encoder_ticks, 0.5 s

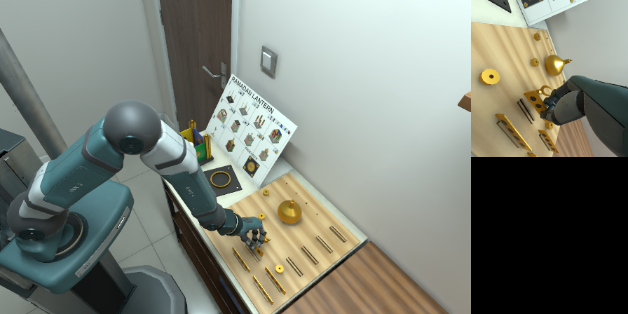R joints -31 42 122 -28 -37, 508 262 69, 35 -21 -91, 50 86 0, 0, tips 14 39 124, 24 52 126, 6 55 125. Torso joints 738. Base. Camera 584 -166 943, -23 64 -73, 93 37 3
1693,2529,3441,1732,1628,0,14,39,124,24,52,126,6,55,125,738,0,0,2048

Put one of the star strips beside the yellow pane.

1543,2458,3429,1860,1553,0,17,49,121,23,48,124,6,50,123,738,0,0,2048
